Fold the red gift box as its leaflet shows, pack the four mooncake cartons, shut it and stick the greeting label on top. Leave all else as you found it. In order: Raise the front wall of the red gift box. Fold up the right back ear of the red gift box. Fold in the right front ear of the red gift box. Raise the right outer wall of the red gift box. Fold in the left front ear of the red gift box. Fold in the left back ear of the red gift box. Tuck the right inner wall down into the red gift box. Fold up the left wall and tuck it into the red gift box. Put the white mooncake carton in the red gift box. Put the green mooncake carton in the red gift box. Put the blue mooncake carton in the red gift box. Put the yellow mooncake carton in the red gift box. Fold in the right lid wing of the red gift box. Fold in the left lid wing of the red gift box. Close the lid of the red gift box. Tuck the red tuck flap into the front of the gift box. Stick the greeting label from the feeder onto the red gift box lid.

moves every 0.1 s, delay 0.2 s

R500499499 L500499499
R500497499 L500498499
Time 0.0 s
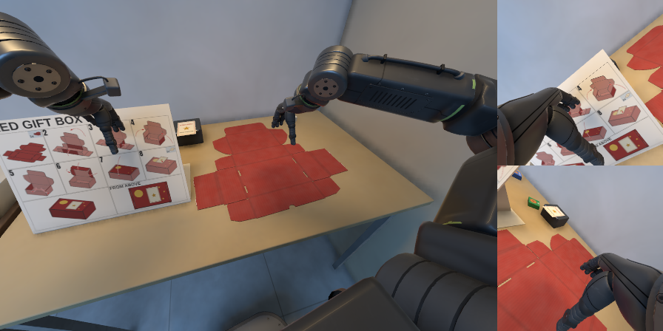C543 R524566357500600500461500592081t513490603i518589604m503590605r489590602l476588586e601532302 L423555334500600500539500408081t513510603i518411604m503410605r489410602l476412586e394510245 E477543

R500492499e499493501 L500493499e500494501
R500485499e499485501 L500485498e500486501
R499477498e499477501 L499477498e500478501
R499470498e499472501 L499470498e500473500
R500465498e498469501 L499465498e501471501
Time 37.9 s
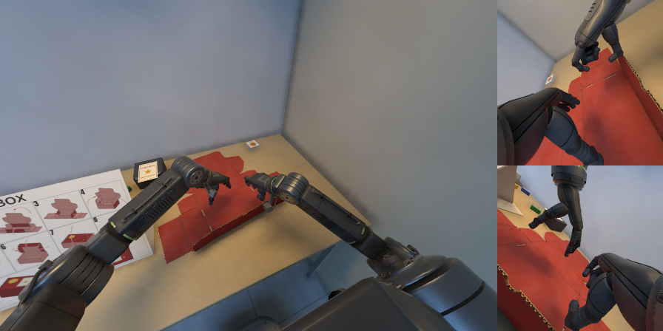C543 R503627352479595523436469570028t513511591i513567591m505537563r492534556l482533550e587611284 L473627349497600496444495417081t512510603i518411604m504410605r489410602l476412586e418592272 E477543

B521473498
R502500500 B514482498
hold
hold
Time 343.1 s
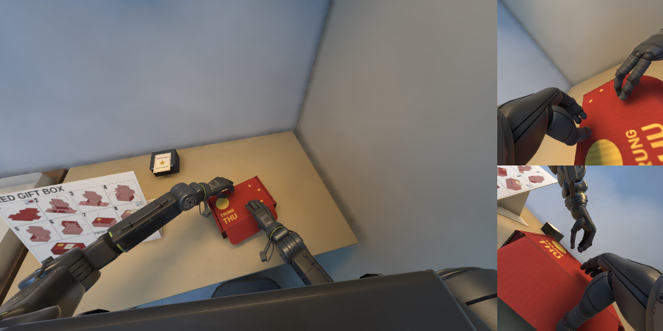C552 R504664314472585544453448571081t512489603i518589604m503590605r490590602l477588586e569622220 L479655337532594513435532431013t513474604i518448605m504448605r490447602l477445592e402608258 E494552

Rt502502501 L500520529497511491500
R500502500 L504529512
L504527500
hold
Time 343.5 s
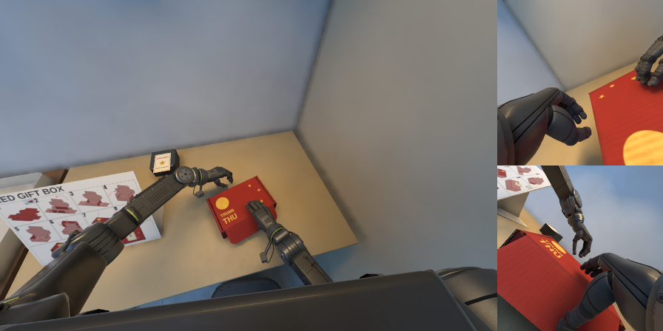C552 R504664314471584545454446571081t512490603i518589604m503590605r490590602l477588586e569622219 L477659349542591503428535440013t513474604i518448605m504448605r490447602l477445592e410605272 E494552

hold
Rt502501500 L500502499
hold
hold
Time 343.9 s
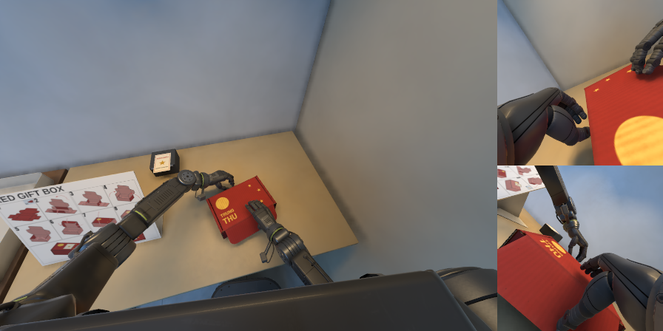C552 R504664314471584545454446570081t513490603i518589604m503590605r490590602l477588586e569622220 L478665349544590502428536440013t513474604i518448605m504448605r490447602l477445592e416608272 E494552

Rt502502500
hold
Rt502503500
hold
R501498497501500501500t500502501 L500500499
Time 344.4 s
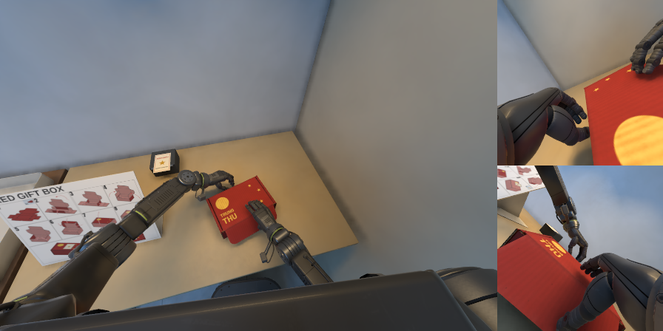C552 R504665314471584545454446570081t513491603i518589604m503590605r490590602l477588586e569622220 L478665349543590502428536440013t513474604i518448605m504448605r490447602l477445592e416608272 E494552

R506491489502500502500 L501504497
R511482480503500502500 L502507496
R514474474503500502500 Lt501500501
R515468473504500503500 L502503497
